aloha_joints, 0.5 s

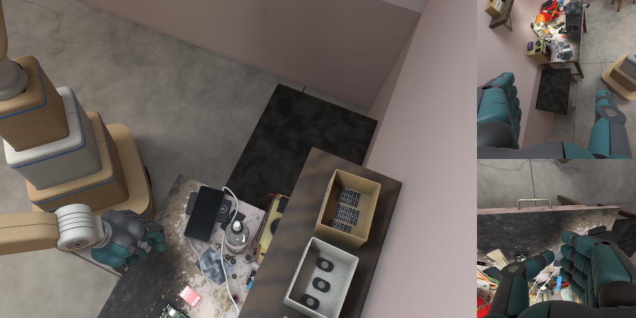R joints -35 64 99 -119 42 135, 255 -601 142, 31 -2 -95, 70 69 21, 11, tips 0 -18 177, 43 19 183, 14 19 183, -14 19 183, -43 19 183. L joints 70 8 57 62 -108 -5, 635 -56 568, -10 -67 -73, -74 54 -40, 156, tips 0 97 180, 43 -93 183, 14 -93 183, -14 -93 183, -43 -93 183. Torso joints 715. Camera 394 -917 1188, 15 40 -90, 94 -34 1
[1.227, 0.139, 0.992, 1.075, -1.881, -0.096, 1.00, 0.000, 0.097, 0.180, 0.043, -0.093, 0.183, 0.014, -0.093, 0.183, -0.014, -0.093, 0.183, -0.043, -0.093, 0.183, -0.614, 1.119, 1.724, -2.069, 0.736, 2.358, 0.07, 0.000, -0.018, 0.177, 0.043, 0.019, 0.183, 0.014, 0.019, 0.183, -0.014, 0.019, 0.183, -0.043, 0.019, 0.183, 0.715]

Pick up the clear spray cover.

[1.225, 0.140, 0.999, 1.076, -1.883, -0.092, 1.00, 0.000, 0.097, 0.180, 0.043, -0.093, 0.183, 0.014, -0.093, 0.183, -0.014, -0.093, 0.183, -0.043, -0.093, 0.183, -0.567, 1.376, 1.821, -2.042, 0.722, 2.607, 0.00, 0.000, 0.003, 0.168, 0.043, 0.010, 0.180, 0.014, 0.008, 0.179, -0.014, 0.009, 0.179, -0.043, 0.009, 0.180, 0.715]
